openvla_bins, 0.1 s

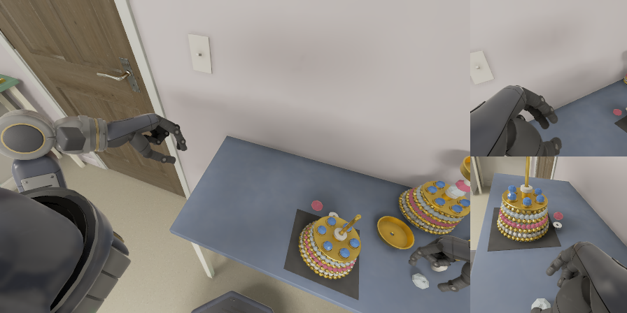R 464 280 501, -33 78 54, -60 -61 52, 34, tips 15 11 125, 15 77 125, 6 44 74, -10 40 66, -21 39 60. L -133 -10 461, 57 56 60, -49 82 -30, 19, tips 15 -30 124, 24 -64 125, 6 -64 125, -10 -40 66, -21 -40 59. Base. Camera 628, 0 -65 -76

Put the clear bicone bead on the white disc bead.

131 131 129 128 127 127 79 128 128 128 128 130 128 128 127 128 128 128 128 129 128 128 128 128 128 128 128 128 52 128 128 128 128 128 128 128 128 128 128 128 128 128 128 128 128 128 128
